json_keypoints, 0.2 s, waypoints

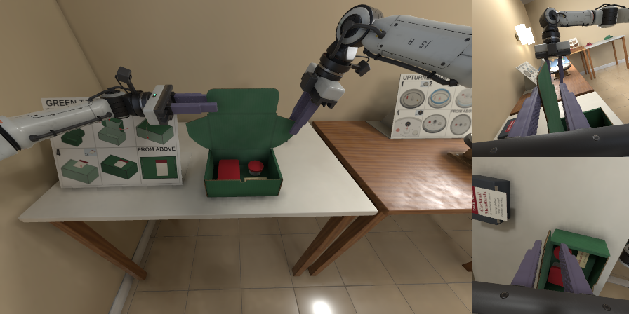R 617 -156 191, 19 23 -95, -97 -7 -21, 32. L 586 91 274, 11 -99 -1, -98 -11 -18, 32. Base. Head 3 40. Camera 155 4 442, 76 4 -64, 5 -100 0
{"right": {"points": [593.9, -184.2, 305.8, 641.9, -154.4, 196.9, 591.5, -158.1, 185.9]}, "left": {"points": [573.2, 209.8, 274.7, 560.7, 87.7, 269.3, 611.9, 93.3, 278.9]}, "base": [0.0, 0.0, 0.000], "head": [0.051, 0.700]}

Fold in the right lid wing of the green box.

{"right": {"points": [591.2, -184.5, 305.9, 639.0, -154.6, 196.8, 588.5, -158.2, 186.0]}, "left": {"points": [571.7, 209.9, 272.9, 555.2, 88.3, 267.6, 606.2, 92.2, 278.4]}, "base": [0.1, 0.0, 0.000], "head": [0.049, 0.700]}
